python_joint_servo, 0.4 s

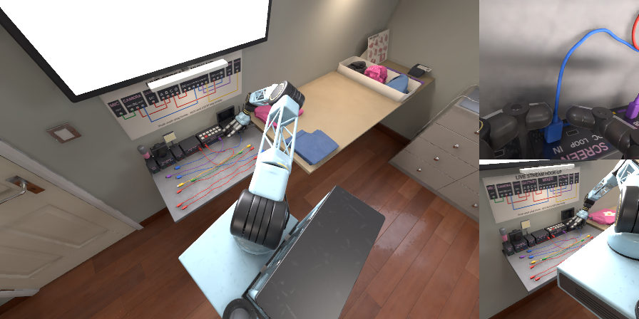R joints 65 80 35 61 -17 59 -125, 657 -518 31, 13 41 -90, 10 90 42, 13, tips 0 -19 158, 30 123 158, 0 18 160, -30 124 157. Torso joints 632. Base. Camera -9 150 994, 41 -42 -81, -72 -69 0
arm.servo_j([1.140, 1.396, 0.619, 1.071, -0.299, 1.025, -2.177])
arm.gripper.move(0.013)
arm.move_thumb(0.000, -0.019, 0.158)
arm.move_index(0.030, 0.123, 0.158)
arm.move_middle(0.000, 0.018, 0.160)
arm.move_ring(-0.030, 0.124, 0.157)
torso.move(0.632)
base.move(0.000, 0.000, 0.000)

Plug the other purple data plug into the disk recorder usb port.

arm.servo_j([1.148, 1.386, 0.620, 1.081, -0.298, 1.027, -2.179])
arm.gripper.move(0.014)
arm.move_thumb(0.000, -0.020, 0.158)
arm.move_index(0.030, 0.125, 0.156)
arm.move_middle(0.000, 0.017, 0.160)
arm.move_ring(-0.030, 0.125, 0.156)
